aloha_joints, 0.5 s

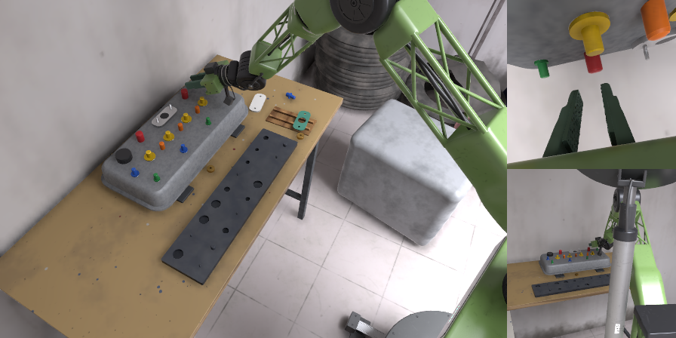R joints 0 53 91 138 34 26, 1149 87 142, 83 37 -42, -41 91 0, 27. Torso joints 624. Camera 302 666 933, 44 -46 -77, -72 -70 0
[0.002, 0.920, 1.581, 2.409, 0.589, 0.457, 0.26, 0.624]

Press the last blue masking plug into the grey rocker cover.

[0.115, 0.854, 1.778, 2.419, 0.624, 0.391, 0.18, 0.623]
